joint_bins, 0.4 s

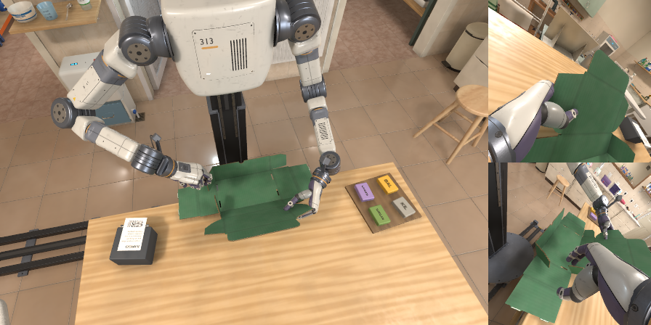R joints -2 56 -31 129 70 -63 -48, 289 -170 935, 0 -1 -100, 0 100 -1, 58, tips 15 10 125, 23 83 126, 6 83 125, -10 40 66, -21 39 60. L joints -13 20 -6 96 92 -40 3, 446 125 906, 6 -96 -29, -99 -10 13, 0, tips 20 -42 123, 21 -56 126, 4 -47 123, -12 -45 119, -27 -49 109. Torso joints 846. Base. Camera 804 -64 1762, -56 8 -82, 19 98 -4

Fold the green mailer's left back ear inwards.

157 68 88 119 75 100 167 153 128 128 128 128 128 128 128 128 128 128 128 128 128 128 128 156 131 114 101 115 118 153 0 128 128 128 128 128 128 128 128 128 128 128 128 128 128 128 128 128 128 128
